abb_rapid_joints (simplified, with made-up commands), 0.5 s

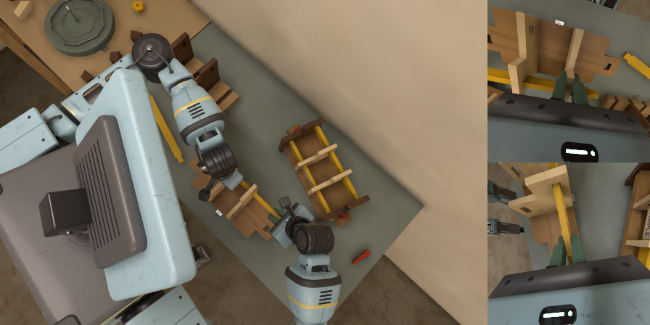R joints 72 55 -49 117 96 -85 135, 414 -195 129, -8 49 -87, 99 16 0, 12. L joints 112 11 -91 111 -89 88 -71, 359 -21 140, 0 -1 -100, -17 99 0, 12. Torso joints 453. Base. Camera 289 -210 1137, 14 19 -97, 81 -59 0
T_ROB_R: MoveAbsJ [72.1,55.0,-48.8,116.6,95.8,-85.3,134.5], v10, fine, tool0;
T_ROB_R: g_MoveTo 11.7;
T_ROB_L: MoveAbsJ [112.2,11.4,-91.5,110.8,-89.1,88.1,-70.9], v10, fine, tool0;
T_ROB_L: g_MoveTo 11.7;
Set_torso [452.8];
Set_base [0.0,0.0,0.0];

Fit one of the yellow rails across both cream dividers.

T_ROB_R: MoveAbsJ [72.9,51.1,-50.2,118.1,93.6,-85.2,139.1], v80, fine, tool0;
T_ROB_R: g_MoveTo 0.2;
T_ROB_L: MoveAbsJ [112.2,11.4,-91.5,110.9,-89.1,88.1,-70.8], v10, fine, tool0;
T_ROB_L: g_MoveTo 0.1;
